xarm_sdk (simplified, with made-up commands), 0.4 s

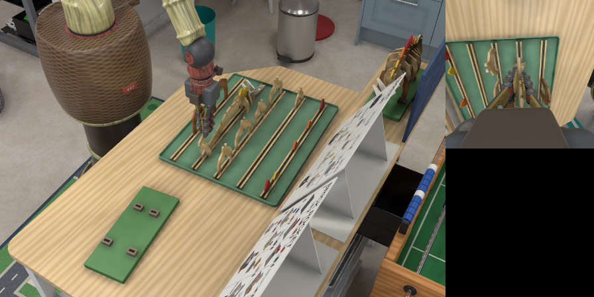R 583 14 119, 0 0 -100, -96 -28 0, 5. Base. Camera 1472 -710 1171, -53 47 -71, 69 72 -3
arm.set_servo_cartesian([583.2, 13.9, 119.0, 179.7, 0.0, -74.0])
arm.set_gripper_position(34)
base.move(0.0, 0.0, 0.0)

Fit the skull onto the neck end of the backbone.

arm.set_servo_cartesian([582.7, 13.1, 111.6, 179.7, 0.0, -73.5])
arm.set_gripper_position(0)
base.move(0.0, 0.2, 0.0)
